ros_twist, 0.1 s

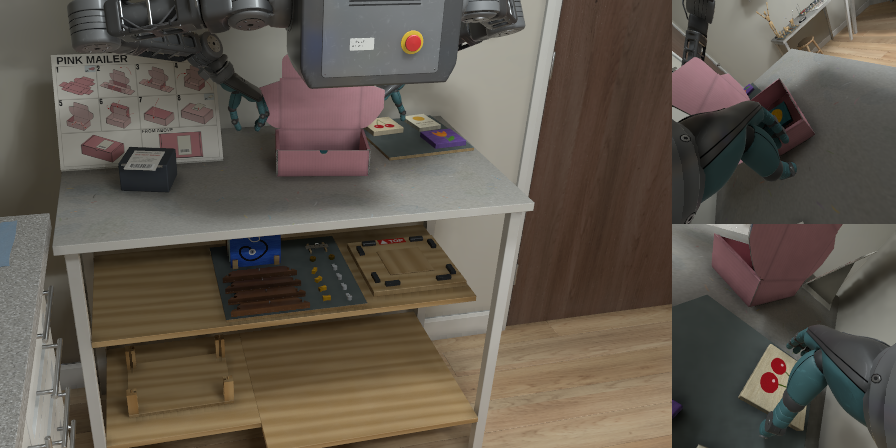R 530 -235 938, 0 -1 -100, -16 99 -1, 96, tips 15 -19 119, 21 113 120, 4 114 122, -13 114 118. L 335 206 1024, 1 0 -100, 16 99 0, 32, tips 15 -23 124, 21 -71 125, 4 -70 125, -13 -71 122. Base. Camera -1503 495 1732, 85 -25 -47, -26 -96 4

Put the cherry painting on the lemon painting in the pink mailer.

right_twist: {linear: {x: 0.003, y: 0.003, z: -0.014}, angular: {x: 0.00, y: 0.00, z: 0.00}}
right_gripper: {position: 0.096}
right_thumb: {thumb_x: 0.000, thumb_y: 0.000, thumb_z: 0.000}
right_index: {index_x: 0.000, index_y: 0.000, index_z: 0.000}
right_middle: {middle_x: 0.000, middle_y: 0.000, middle_z: 0.000}
right_ring: {ring_x: 0.000, ring_y: 0.000, ring_z: 0.000}
left_twist: {linear: {x: 0.000, y: 0.000, z: 0.000}, angular: {x: 0.00, y: 0.00, z: 0.00}}
left_gripper: {position: 0.033}
left_thumb: {thumb_x: 0.000, thumb_y: 0.000, thumb_z: 0.000}
left_index: {index_x: 0.000, index_y: 0.000, index_z: 0.000}
left_middle: {middle_x: 0.000, middle_y: 0.000, middle_z: 0.000}
left_ring: {ring_x: 0.000, ring_y: 0.000, ring_z: 0.000}
cmd_vel: {linear: {x: 0.000, y: 0.000}, angular: {z: 0.00}}
